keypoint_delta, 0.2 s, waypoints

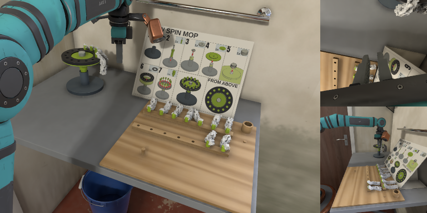R -123 361 833, -1 100 0, -10 0 100, 17. Camera 545, 4 56 83, 100 -7 0

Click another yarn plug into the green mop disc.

R556513445508500500495500498
